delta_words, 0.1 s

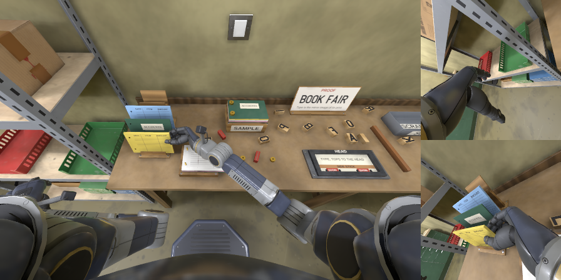R -169 521 359, -97 25 -3, 2 18 98, 15, tips 15 31 125, 21 62 125, 4 62 125, -12 63 121, -28 65 109. L -542 543 124, -34 94 -6, 51 13 -85, 96, tips 15 12 123, 21 -106 124, 4 -106 125, -13 -107 122, -28 -104 102. Base. Head 0 56. Camera 627, 0 83 56, 100 0 0

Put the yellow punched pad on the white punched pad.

R right 0 close 9t500506500i500497501m500495500r500496500l501495500 L right 0
